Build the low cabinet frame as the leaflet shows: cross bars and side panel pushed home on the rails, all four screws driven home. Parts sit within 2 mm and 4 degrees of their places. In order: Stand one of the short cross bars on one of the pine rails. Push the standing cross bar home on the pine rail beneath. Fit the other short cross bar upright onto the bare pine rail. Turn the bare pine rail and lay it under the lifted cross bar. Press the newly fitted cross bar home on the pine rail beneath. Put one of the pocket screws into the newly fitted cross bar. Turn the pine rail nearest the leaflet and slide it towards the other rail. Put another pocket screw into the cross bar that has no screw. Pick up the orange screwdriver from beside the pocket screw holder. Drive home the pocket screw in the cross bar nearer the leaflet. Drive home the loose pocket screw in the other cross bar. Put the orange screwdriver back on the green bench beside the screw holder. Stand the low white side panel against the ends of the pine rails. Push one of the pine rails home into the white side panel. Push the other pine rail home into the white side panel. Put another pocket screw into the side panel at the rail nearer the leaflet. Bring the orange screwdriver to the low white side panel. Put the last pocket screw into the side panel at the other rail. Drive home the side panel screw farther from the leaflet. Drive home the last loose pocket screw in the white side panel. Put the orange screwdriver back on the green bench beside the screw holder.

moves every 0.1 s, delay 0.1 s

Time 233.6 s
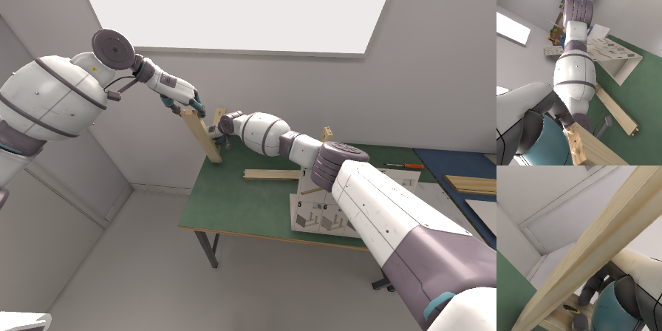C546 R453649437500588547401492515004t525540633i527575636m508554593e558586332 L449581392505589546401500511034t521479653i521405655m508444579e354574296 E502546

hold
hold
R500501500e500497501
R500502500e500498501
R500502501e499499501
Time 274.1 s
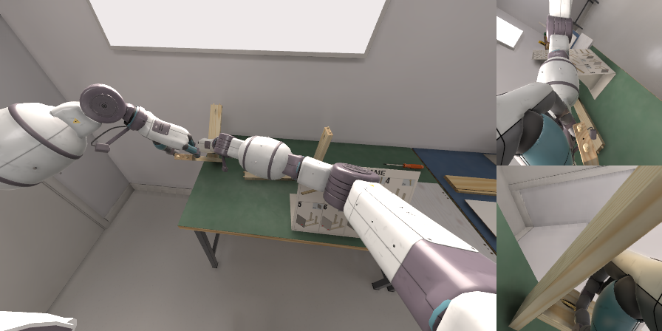C546 R454649429511564576402496518000t524548633i528565635m509555586e569598325 L445602363505591541401500511034t522479653i522405655m508444579e339574271 E502546

hold
hold
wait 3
R500501500t500501499
Ri501500500
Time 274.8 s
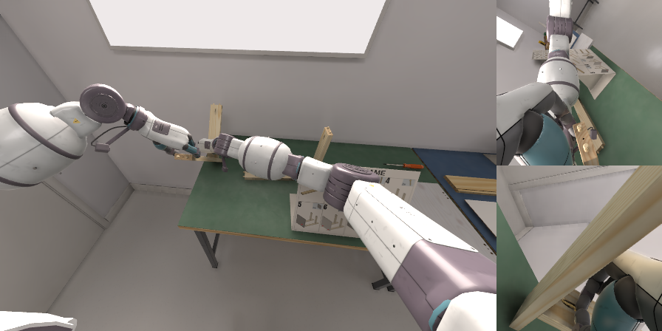C546 R454650429511564576402496518000t524548633i528565635m509555586e569599324 L445602363505591540401500511034t522479653i522405655m508444579e339574271 E502546

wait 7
R500501500i499499500
hold
hold
Ri500499500
hold
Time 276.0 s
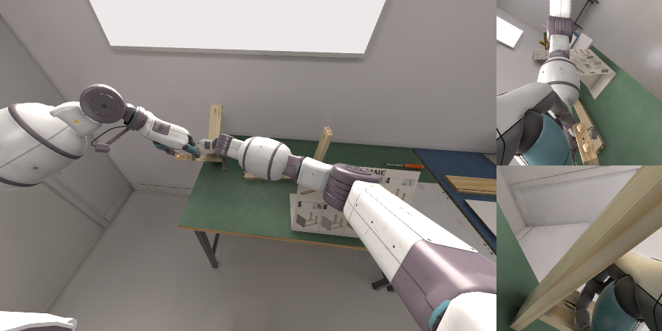C546 R453650429511564576402496518000t524548632i528565635m509555586e569599324 L445602363505591541401500511034t522479653i522405655m508444579e339574271 E502546

hold
hold
hold
hold
hold
R500501500
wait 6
Rt500502500
Rt501502500i500498500
hold
hold
Ri500499499
hold
hold
R500500500t500501499
hold
hold
hold
hold
hold
R500499499
hold
hold
hold
